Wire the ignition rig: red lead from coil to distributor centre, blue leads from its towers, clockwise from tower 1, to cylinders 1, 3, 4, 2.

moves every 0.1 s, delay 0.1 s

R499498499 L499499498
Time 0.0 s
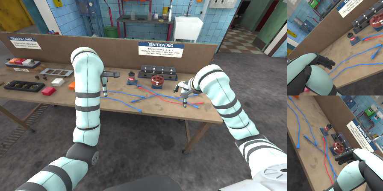C545 R542597345500600500476500597080t513490603i518589604m503590605e595600291 L455586351500600500523500403081t513510603i518411604m503411605e451597281 E486543

R499501499e514489502 L499501499e493503502
R499508499e534473503 L499509499e482510505
R499517499e540467504 L499517499e475518507
R499523499e534470504 L499523500e473522507
R499524499e526474503 L499525500e472522507
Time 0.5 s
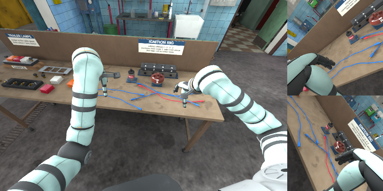C546 R543598343501600500477500597080t513490603i518589604m503590605e610581290 L456587349499600500523500403081t513510603i518411604m503411605e441598281 E486543

R499520499e518480503 L499521499e476519507
R499516498e512484504 L499517498e478516508
R500512498e509484504 L499512497e478512511
R500506498e507482504 L499505497e476504512
Re503484502 Le479496508
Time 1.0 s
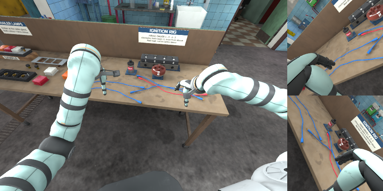C548 R544595338500600500477500597080t513490603i518589604m503590605e619559287 L457585344499600500523500403081t513510603i518411604m503411605e430593281 E486543

hold
hold
hold
hold
R499499499 L499499499 B502500499
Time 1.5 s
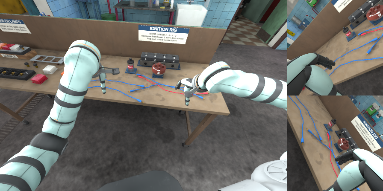C548 R544595338500600500477500597080t513490603i518589604m503590605e619556287 L457584344500600500523500403081t513510603i518411604m503411605e427592282 E486543

B508499495
B518497490
B527495485
R500501504 B535493480
B542492475
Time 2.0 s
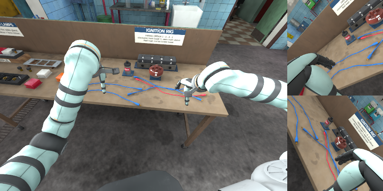C548 R544595338500600500477500597080t513490603i518589604m503590605e619557288 L457584345500600500523500403081t513510603i518411604m503411605e428592283 E486543

B549491472
B554490469
B558489466
B561488465
B563488464
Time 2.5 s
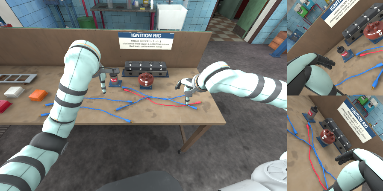C548 R544595338500600500477500597080t513490603i518589604m503590605e619556288 L457584345500600500523500403081t513510603i518411604m503411605e428592282 E486543

B563488464
B561488465
B558489467
B554490468
B549491471
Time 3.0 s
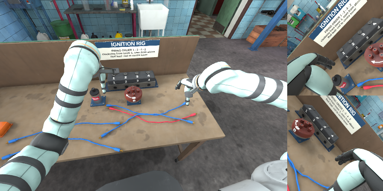C548 R544595337500600499477501597080t513490603i518589604m503590605e619556286 L457585344500600500523500403081t513510603i518411604m503411605e428592281 E486543

B543492475
B535493480
B527495485
B518497490
B509499495
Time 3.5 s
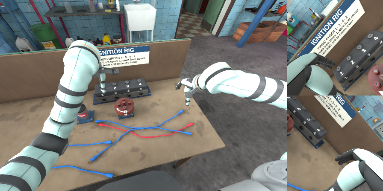C548 R544595337500600499477501597080t513490603i518589604m503590605e619556285 L457585343500600500523500403081t513510603i518411604m503411605e428592280 E486543

hold
hold
hold
hold
hold
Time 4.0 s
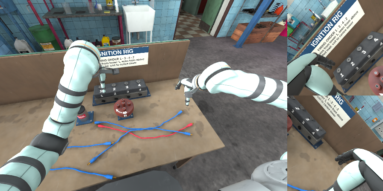C548 R544595338500600500477500597080t513490603i518589604m503590605e619556288 L457584344500600500523500403081t513510603i518411604m503411605e428592282 E486543

hold
hold
hold
hold
hold
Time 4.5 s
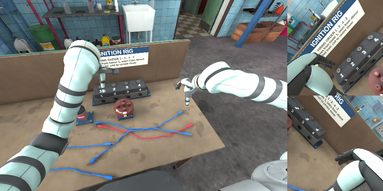C548 R544595338500600500477500597080t513490603i518589604m503590605e619556287 L457584344500600500523500403081t513510603i518411604m503411605e428592282 E486543

E509506
E530519
E550531
E555534
E540525
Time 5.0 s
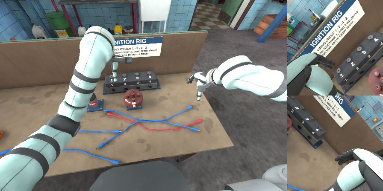C554 R561593330500600500493500600080t513490603i518589604m503590605e627554268 L476583351500600500507500400081t513510603i518411604m503411605e437590294 E496549

hold
hold
hold
hold
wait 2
R500505496500501498500t500502501i500498501m500497500 L496505493t500498501i500502501m500503500e491503498
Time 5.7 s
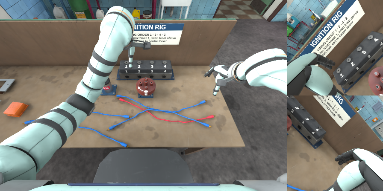C557 R568592326500600500501500600080t513490603i518589604m503590605e629554259 L485582353500600500499500400081t513510603i518411604m503411605e442589299 E500552

R501514492500502497500t500508501i500492501m500492500 L492513486500499501500t500492501i500508501m500508500e485509494
R502524488500503495500t500511501i500489501m500488500 L488521478500498502500t500489501i500511501m500512500e489520485
R504532486500504493500t500512500i500488500m500488500 L485528472500498503500t500488500i500512500m500512500
R505537483500505492500t500512500i500489500m500488500 L484532468499498503500t500488500i500511500m500512500
R506540480500506491500t500512500i500489500m500488500 L483535465499497504500t500488500i500511500m500512500
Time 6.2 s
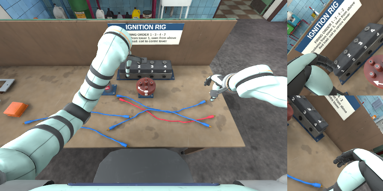C557 R571605321509600499506500600061t513502604i518576605m503577605e629562257 L480593343496600500502500400062t513498604i518424605m504423605e435601289 E500552

R505539478500507489500t500514500i500488500m500488500 L483535464499495506500t500486500i500512500m500512500e506536455
R504536478500508487500t500512500i500489500m500488500 L483533462499494508500t500488500i500511500m500512500e522538445
R503528480499509486500t500505500i500498500m500499500 L484530460499492511500t500495500i500502500m500501500e525532443
R502520483499510485500t501516497i500490498m500495499 L485529459499490513500t501484497i500510498m500505499e519524446
R501514485499509485500t500502500i500497500m500497500 L485527459498489514500t500498500i500503500m500503500e512517451
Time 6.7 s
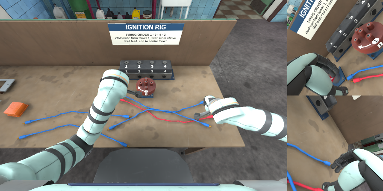C557 R574625310531595495521498598033t513517605i518563606m503563605e622580257 L470612323482598498514501401033t513483605i518437606m504437605e441619261 E500552

R499511486499509486500t500507499i500493499m500495499 L485526461498489515500t500492498i500508499m500505499e507513455
R497509489500508486500t501516495i499487497m500492498e466555480 L488524466498489515500t501483494i499514496m500509497e506508461
R498508490501508486500t500497500i500502500m500500501e446574452 L490522471498488516500t500504500i500498500m500500501e507505468
R502508487500509486500m500502501e446560452 L492519477499488516500t499508502m500498501e509503475
R504508486499509486500t499488503e461533471 L494517482499489515500e511501480
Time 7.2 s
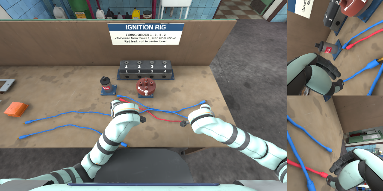C557 R575631303552584488536491593014t513528602i517553604m503557605e601610242 L463626304456589489534505406013t513471602i517447604m504444604e444624241 E500552

R502506492500506489500e476517485 L495515486499489513500e512500485
R501504496500504492500 L496514489499490512500e512499488
L497511492499493510500
L498506494499495507500
L498502496
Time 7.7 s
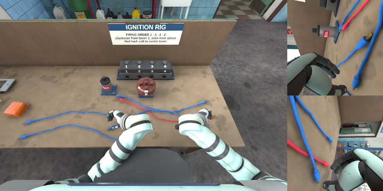C557 R576634300563576482542486590027t512519605i518559605m503560605e593615238 L461633298440577479548513413027t512480604i518441605m504441605e449623235 E500552

hold
R499498499 L499499499500500500500
hold
hold
hold
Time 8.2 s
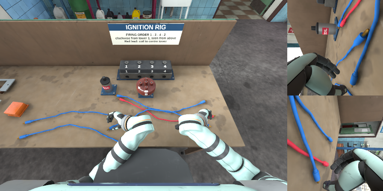C557 R576634300563576482542486590027t512519605i518559605m503560605e593615238 L460634297439576478549514414027t512480604i518441605m504441605e449623235 E500552

R499498498 L499498499
R499497498
L499498499
hold
R499498499
hold
R499502499 L499502499
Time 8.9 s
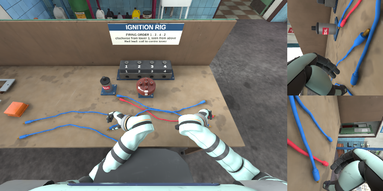C557 R576633300563576483542486590027t512519605i518559605m503560605e593615238 L460633297439576478549514414027t512480604i518441605m504441605e449623235 E500552

R500508500e502499499 L499509500
R500512500e502499498 L499513500
R500514500500499500500e502499498 L499514500
R500513500e502499498 L499513500
R500511499e501500499 L500511499
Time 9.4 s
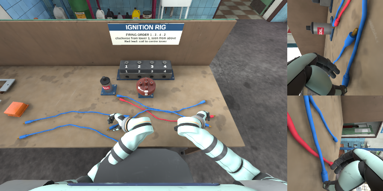C557 R576640300563576483541486590027t512519605i518559605m503560605e594615237 L460640297439576478549514414027t512480604i518441605m504441605e447624235 E500552

R499508499e501500499 L500508499
hold
Lt503501500
Rt503499500
Rt504499500
Rt503506500i500496500m500495500 Lt503497501i500504500m500505500
Rt503505500
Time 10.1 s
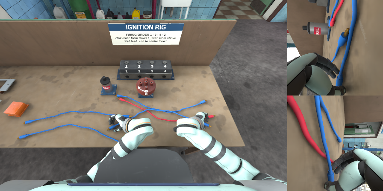C557 R576642300563576483541486590027t510520604i518559605m503559605e594615237 L460642298439576477549514414026t510480604i518441605m504441605e447624236 E500552

Ri500496500m500495500 Li500504500m500505500
Rt502504500i500496500m500495500 Lt503495500i500504500m500505500
Rt502504500i500496500m500495500 Lt503494500i500504500m500505500
Ri500496500m500495500 Lt503494500i500504500m500505500
Rt502504500i500495500m500494500 Lt502494500i500505500m500505500
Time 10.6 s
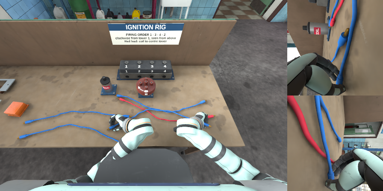C557 R576642300563576483541486590014t511526604i517554605m503551605e594615237 L460642298439576478549514414014t511475605i517446605m504449605e446624236 E500552

Rt502504500i500495500m500494500 Lt502495500i500505500m500505500
Rt501499500i500494499m500500499 Lt502499500i500506500m500500499
Ri500493499 Li500507499m500499499
Rt501499500i500493500 Li500508499
Rt502503499i500498499m500498499 Lt501494498i500505498m500502499
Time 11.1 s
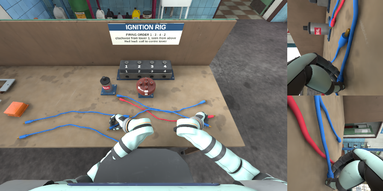C557 R576642301563576483541486590011t511526604i517550606m503549605e594615237 L460642298439576478549514414011t512473605i517449606m503451605e446624236 E500552

Rt502510497i500495497m500496499 Lt502488497i500509497m500504499
Rt502516495i500491495m500495498 Lt502482494i500512495m500506498
R499495499500500502500t502516495i500489496m500495499 L500496498500501498500t502482494i500514495
R496485499501499504500i500489496m500495498e495503493 L501487498500502495500t502484494m500506498e497500501
R493475501502499508500t501512496i500491497e489506491 L502476500502503492500t502486495i499512496
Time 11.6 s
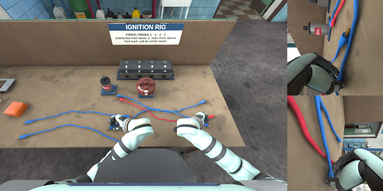C557 R576641300561577484541486590007t512529604i518550605m503548605e593615236 L461641297440577479548513413007t511470604i518450606m503451605e445624235 E500552

R491468504504499511500t501510497i499492497m501496498e486507494 L503468503503504488500t503488496i499510496m501505498
R489467508505498514500t501512496i499491497 L501467506503505484500t503486495i499511496
R488471513505498515500t502514496i499490497m501495498 L498471510503505483500t503484494i499512495m501506497
R488474516505498516500t502515495i500489496 L497474515504505483500t503483494
R488475518506498516500 L496476518504506483500t503486495i499511496m500505497
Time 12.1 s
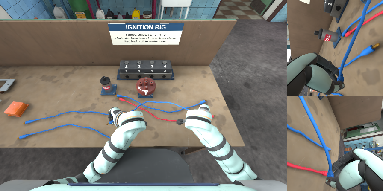C557 R570626306541591492541490591007t512528604i518549606m504548605e585619238 L462626302462592487543506410007t512471604i519450606m504452605e446624240 E500552

R488476518506498516500m500494497 L496477519504506483500t502488496i499509497m500505498e496499518
R487476518505498516500 L496476520504505483500e496498521
R487476517505498516500 L496476520504505483500e496497522
R488477516506498516500 L496477520504505483500e496496521
R488477514506498516500e487500518 L496477520504505483500e494496522
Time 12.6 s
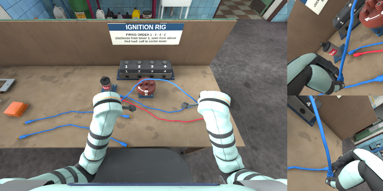C557 R562614316510599502540494591007t512528604i519549605m504548605e575621247 L461614313494600496534499406007t512471604i519450606m504452605e445622250 E500552

R488477513506498516500e490498519 L496477519504506483500e493495521
R488477512506498516500e496496518 L496477517505506483500e490495520
R488477511505498516500e503495518 L496478514505505483500e482495519
R488478511505498516500e506494516 L496478511504505483500e473494518
R487479511506498516500e504495512 L497479509504506482500e465493515
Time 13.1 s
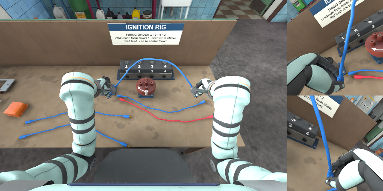C557 R555602324479597512538497592007t512528604i519549605m504548605e573619257 L460602323527596503523496403007t512471604i519450606m504452605e437619261 E500552

R484483512506498516500e500497508 L497481508504506482500e462494508
R481490515505498516500e499499504 L497485506504505482500t503487496i498511496m500506497e466495500
R477497521505498516500e506498501 L499490505504505483500t503485495i498512496e480499493
R472506527506498516500e503500498 L502496505504506483500t503483494i499513495m500507496e495504487
R473512533505499515500 L503500506503505484500t502486495i500511496m501505497e498506485
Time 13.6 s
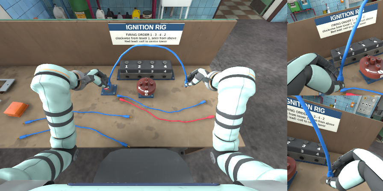C557 R543596335450584520535499594007t512528604i519549605m504548605e574618260 L461594328557582504511497401007t512471605i517450606m503452605e424618261 E500552

R477514540504499513500e494499507 L503503506503504486500t502488497i500509497e496504486
R483511546504499510500e499493517 L503504507503503490500e496502490
R492507550503500506500 L503503508502502493500t502488496m500505498e498501495
R501503552502500503500 L504502508t502487496
R507500552 L504502508
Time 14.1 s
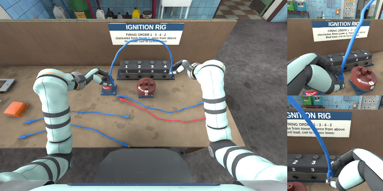C557 R534602359434572523533500594007t512528604i519549605m504548605e572613271 L463596332573569503504500400007t512471605i518450606m504452605e422619257 E500552

R509498550 L504501508500500499500
R508499546 L503501508
R505502540 L502501507
R500505533 L502500505
R494509523 L501499503
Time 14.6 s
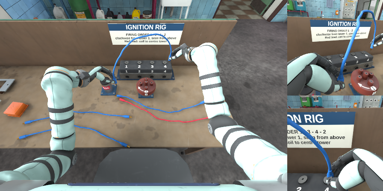C557 R537603385433571523533500594007t512528604i519549605m504548605e571601287 L465597337573568503504500400007t512471605i518450606m504453605e424618259 E500552

R489513512
R490511505 L500498499
R495504500
hold
hold
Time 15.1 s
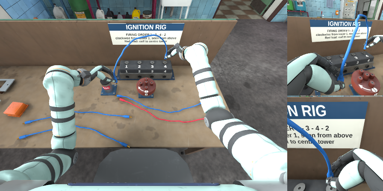C557 R533608390434571524533500594007t512528604i519549605m504548605e568600288 L465597338573568503504500400007t512471605i518450606m504453605e424618259 E500552

Rt503514495i498490496m500493496
hold
R500499499
R500502500
R500506501
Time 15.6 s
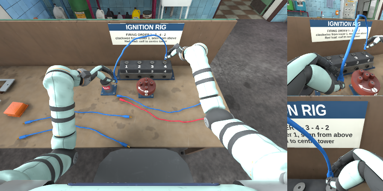C557 R533608390434571524534500594007t512528604i517549605m503547604e568600288 L465597338573568503504500400007t512471605i518450606m504453605e424618260 E500552

R501506500
R501505499
R500504499
R500503499
R500501499
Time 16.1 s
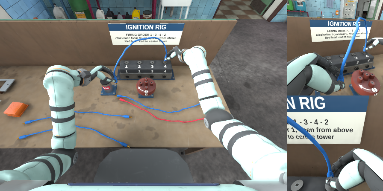C557 R533612391434571524534500594007t512528604i517549605m503547604e568601288 L465597338573568503504500400007t512471605i518450606m504453605e424618260 E500552

hold
hold
R500504499t503522491i500486494m501491496
R500507498t503525489i499484493m501490495
R499508498t502526489i499483492
